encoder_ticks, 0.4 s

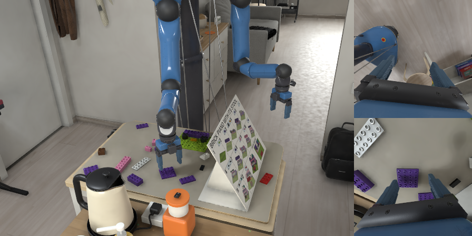R joints 33 16 84 0 -100 -29, 462 -461 54, 0 1 -100, 6 100 1, 78. L joints 0 -2 109 0 -107 -93, 420 213 72, 0 0 -100, 100 -6 0, 94. Torso joints 735. Base. Camera 1527 -988 938, -77 41 -49, 50 86 -6
2421,2231,3001,2050,909,1716,78,2042,2027,3293,2047,827,993,94,735,0,0,2048

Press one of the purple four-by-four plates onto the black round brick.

2439,2265,2951,2052,929,1835,78,2042,2027,3292,2046,827,993,94,735,0,0,2048
